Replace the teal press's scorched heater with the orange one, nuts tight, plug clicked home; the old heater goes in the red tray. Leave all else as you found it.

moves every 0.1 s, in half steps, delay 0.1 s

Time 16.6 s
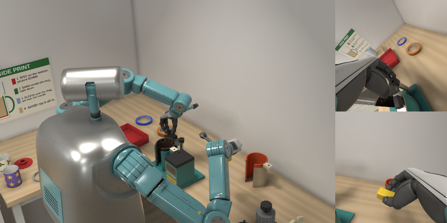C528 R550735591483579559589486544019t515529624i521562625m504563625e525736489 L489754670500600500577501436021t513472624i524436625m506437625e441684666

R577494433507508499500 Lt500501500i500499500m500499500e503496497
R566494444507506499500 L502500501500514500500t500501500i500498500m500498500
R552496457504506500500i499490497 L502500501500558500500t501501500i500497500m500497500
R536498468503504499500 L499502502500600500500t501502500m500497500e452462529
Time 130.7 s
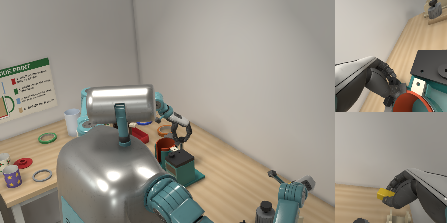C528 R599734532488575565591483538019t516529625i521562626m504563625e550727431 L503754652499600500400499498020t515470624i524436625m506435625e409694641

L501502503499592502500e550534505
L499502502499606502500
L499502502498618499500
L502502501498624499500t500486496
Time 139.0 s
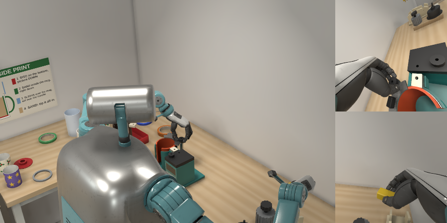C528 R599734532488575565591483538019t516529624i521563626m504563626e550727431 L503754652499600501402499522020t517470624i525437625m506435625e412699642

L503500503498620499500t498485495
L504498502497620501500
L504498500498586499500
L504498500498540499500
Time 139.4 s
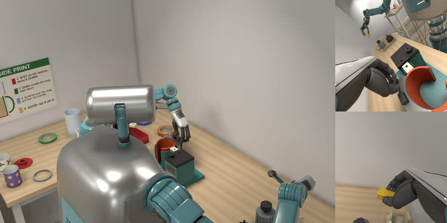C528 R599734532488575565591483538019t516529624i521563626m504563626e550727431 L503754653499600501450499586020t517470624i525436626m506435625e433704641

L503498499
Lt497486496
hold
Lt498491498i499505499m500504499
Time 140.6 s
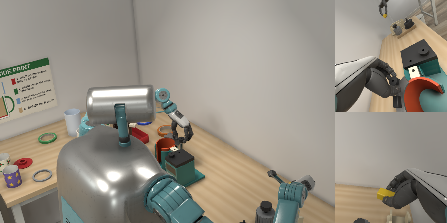C528 R599734532488575565591483538019t516529624i521563626m504563626e550727431 L503754653498600501408498539028t517474625i525433626m506431625e415702642

L500500500499412497500t499501500
L501500498499414497500i499499500
L502498501501414498500
L502500501501408498500
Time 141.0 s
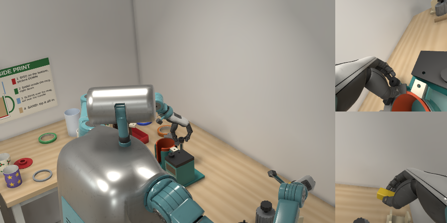C528 R599734532488575565591483538019t516529624i521563626m504563626e550727431 L503754652499600501403499476031t516476624i524430625m506431625e408700641

L502500501501396498500
L501500503501384498500
L501500503500378500500
L502498501502390501500t499497500i500503500m500504500
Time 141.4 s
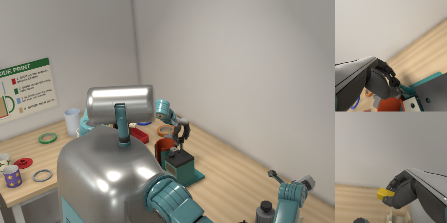C528 R599734532488575565591483538019t516529624i521563626m504563626e550727431 L503754652500600500443500418031t516476624i524430625m506431625e416702642

L500498500502434501500t499496500i500504500m500505500
Lt500496500i500504500m500505500
Lt500496500i500504500m500505500
L500502500499514502500t500501500i500504500m501500500
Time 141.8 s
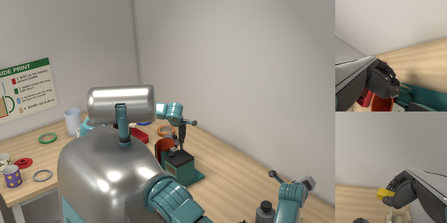C528 R599734532488575565591483538019t516529624i521563626m504563626e550727431 L503753652500600501490501400025t515474624i524433625m506435625e428705641

L500502500499558502500i500505500e448486503
L498502499499600502500t500499500i500501500m500502499
L496500498498618499500t500492498i500501499m499505498
L499500497498618499500t501486497i499505498m499507498e424478495
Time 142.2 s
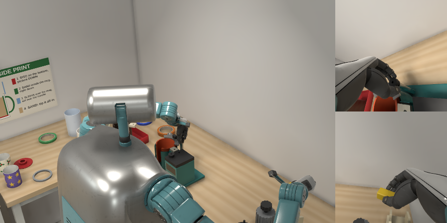C528 R599734532488575565591483538019t516529624i521563626m504563626e550727431 L503753653499600501455500411024t515475624i524437626m507435625e419703642

L501500498498606499500t501484496i498509497m500508497
L500498500498594499500t500486496m500508497
L500498500498588499500
L500498500501588498500
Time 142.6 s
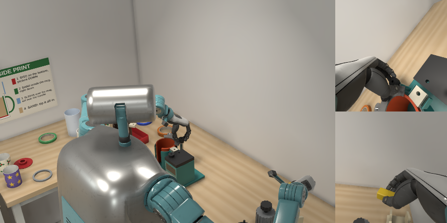C528 R599734532488575565591483538019t516529624i521563626m504563626e550727431 L503754652499600500406499467021t515472624i524436625m506436625e408700641

L500498500501586498500
L502498501500590500500
L502498501499602502500
L500498500499612502500
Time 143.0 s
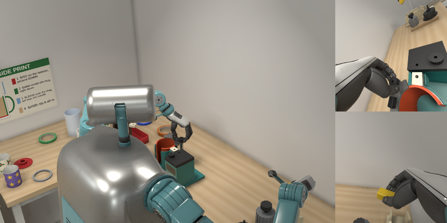C528 R599734532488575565591483538019t516529624i521563626m504563626e550727431 L503754653499600501407499536021t516472624i523436625m506437625e417703642

Rt502516495i499490496m500493497 L500500500500620500500
L500498500500612500500t500490497i499506498m500505498
L500498500500572500500t500497500i500502500m500502500
L500498500501530503500t500501500i500499500m500499500
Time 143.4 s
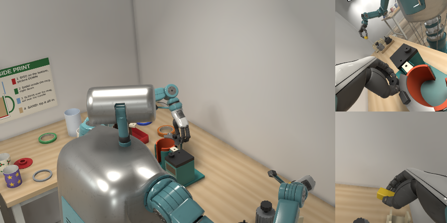C528 R599734532488575565591483538018t516529624i521562625m504562625e550727431 L503754653500600500453500588021t516472624i523436625m506437625e434704641

L498498499501506503500t499501500i500499500m500498500
L498500499501488503500t499501500i500498500m500498500
L500500500502444501500t500502500i500498500m500498500e433496512
L499500502502402501500i500497500m500498500
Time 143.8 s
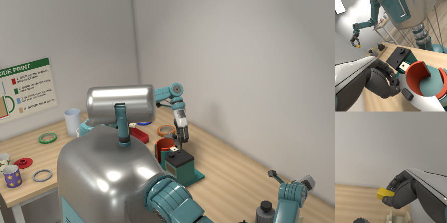C528 R599734532488575565591483538018t516529624i521563625m504562625e550727431 L503753652500600500462500593025t516474624i524434625m506435625e438704640

L496500500501384498500
L498500499499384497500m500497500
L501500498499394497500t499500500i500499500
L501500498499406497500e443478495
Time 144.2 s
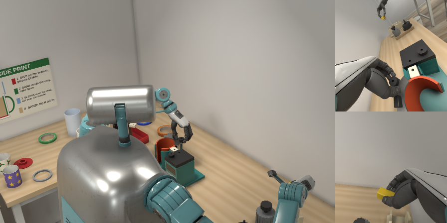C528 R599734532488575565591483538018t516529624i521563625m504562625e550727431 L503754653499600501409498542029t516476624i524431625m506432625e416703642

L501498498501414498500
L501498498501414498500
L500500500501414498500
L500500500501410498500
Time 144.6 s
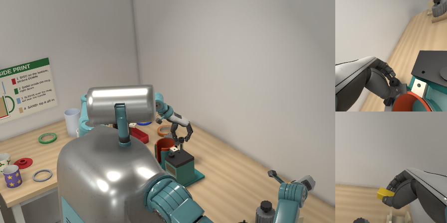C528 R599734532488575565591483538018t516529624i521563625m504562625e550727431 L503753652499600501402499479031t515476624i524431625m506430625e408700641

L500500500500398500500
L502498501501386498500
L504498502501378498500
L501500503501384498500t500497500i500503500m500503500
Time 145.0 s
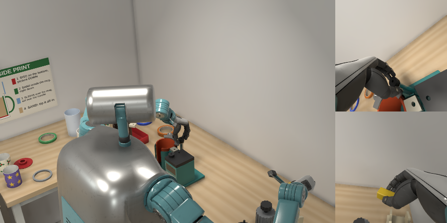C528 R599734532488575565591483538018t516529624i521563625m504562625e550727431 L503753652499600500440500420031t515476624i524431625m506430625e415702642

L499500502502424501500t500495500i500505500m500505500
Rt500516495i499491497 Lt500495500i500505500m500505500
Lt500501500i500505500m500505500
L500500500500508500500t500501500i500505500m500501500
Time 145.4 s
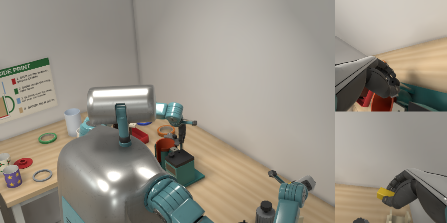C528 R599734532488575565591483538018t516529624i521563625m504562625e550727431 L503753652500600501490501400024t515473625i524435625m506434626e428705641

L500502500500548500500t500495499i500502499m500502499
L500502500499594502500t500488497i499503498m500504498
L498500499499618502500t501483495i499505498m500507497e404478499
L498500499498620499500t500483495i499506498m500507497
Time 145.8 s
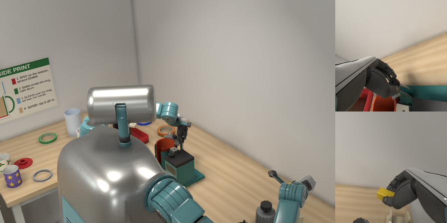C528 R599734532487575565591483538018t516529624i520563625m504562625e550727431 L503754652499600501459500409022t516473624i524437625m506436625e421704642

L499500502498608499500e441478494
L499498502498596499500t499485496i499507498
L499498502498588499500
L501498503499586497500
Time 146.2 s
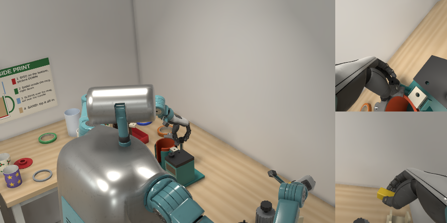C528 R599733532488575565591483538018t516529624i520563625m504562625e550727431 L503754652498600500407499464020t517471624i524437625m506436625e408700641

L501498503499586497500
L501498503500590500500
L501498503500600500500
L501498503500610500500
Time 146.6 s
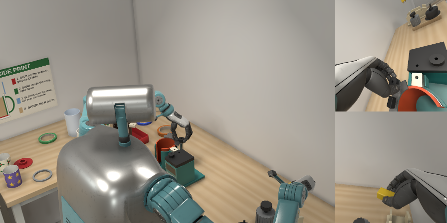C528 R599734532488575565591483538018t516529624i520563625m504562625e550727431 L503754652499600501403499525020t517471624i524437625m506436625e412701641

L502498501498618499500
L502498501497618501500
L503498499497580501500
L503498499500534500500
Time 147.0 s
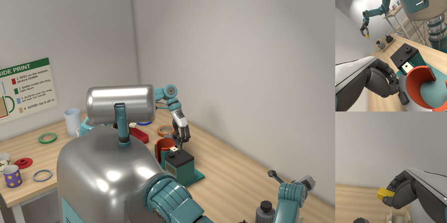C528 R599734532488575565591483538018t516529624i520563625m504562625e550727431 L503754653500600501451499587020t517471624i524436625m506436625e433704641

hold
hold
Lt497490498i499505499m500505499
Lt497490497m500505498
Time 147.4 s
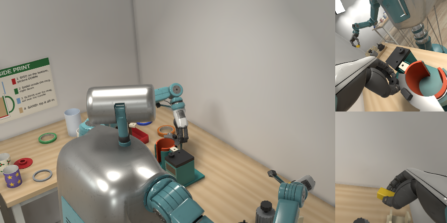C528 R599734532488575565591483538018t516529624i520563625m504562625e550727431 L503754652500600501464499593020t517471624i524436625m506436625e438704640

Lt498491498i499504499
Lt499496499i500502499m500502499
L502500501500494500500t501500500i500499500m500499500
Rt499516495i500491498 L502500501500454500500t500501500i500499500m500499500e448498510
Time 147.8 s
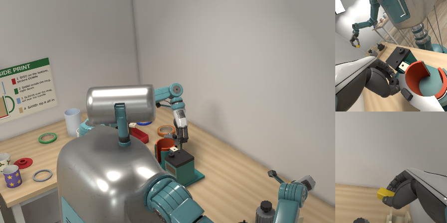C528 R599734532488575565591483538018t516529624i520563625m504562625e550727431 L503754652500600501464499593022t516472624i525436625m507435625e438704640

L502500501500408500500t500501500i500498500m500498500
L498500499500384500500t500501500i500498500m500497500
L498500499501384498500t500503500i500497500m500496500
L498500499499394497500e417482496
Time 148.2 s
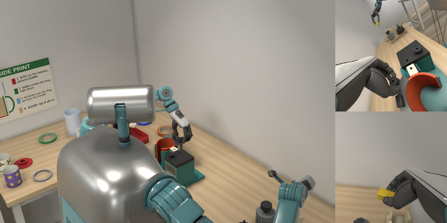C528 R599734532488575565591483538019t514529624i520563626m504563625e550727431 L503754653499600501416498554027t517474625i525433625m507433625e422704642

L500500500499404497500t500501500
L500498500499410497500t499500500i499499500
L501500498501414498500
L501500498501414498500
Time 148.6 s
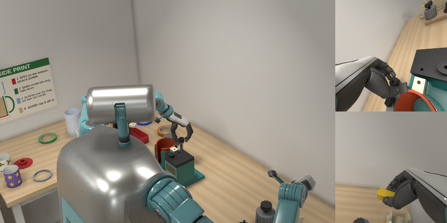C528 R599734532488575565591483538019t514529624i520563626m504563625e550727431 L503754653499600501401499489031t516476625i524431625m507430625e409701641

L500500500501412498500i500499500
L500500500500400500500
L501500503500388500500
L504500502501380498500
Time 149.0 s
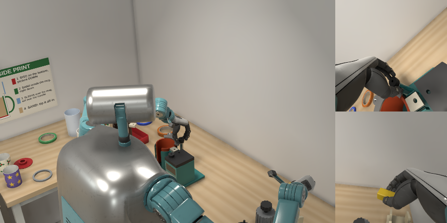C528 R599734532488575565591483538019t514529624i520563626m504563625e550727431 L503754652499600500429499429031t516476625i524430625m507430625e411701641

L502500501503380499500t499497500i500502500m500502500
L500498500503414499500t499494500i500505500m500505500e578510497
Lt500494500i500505500m500505500
Rt502516495i500491497 L497500501499492502500t500497500i500505500m500505500
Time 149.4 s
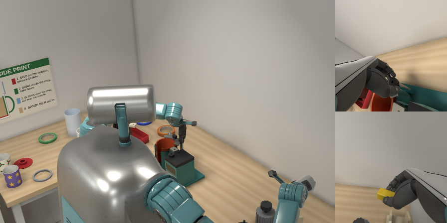C528 R599734532488575565591483538019t514529624i520563626m504563625e550727431 L503753652500600501490501400025t515473625i524433625m507433625e428705641

L499502502499502502500t500500499i500505500m500500499
L499502502499538502500t500496499i500501500m500501500
L500502500499586502500t501489498i499503499m500504499
L497500501500616500500t501483496i499505498m499507498
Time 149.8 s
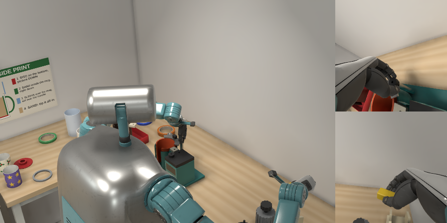C528 R599734532487575565591483538019t515529624i521562625m504562625e550727431 L503754652499600500474500404023t515473625i524436626m507435625e426705642

L497500501498622499500t501482495i499506498m499508497
L499500502498612499500t500483495i499507498m500509497e439474495
L499498502498598499500i499508498
L499498502499590497500t499484495
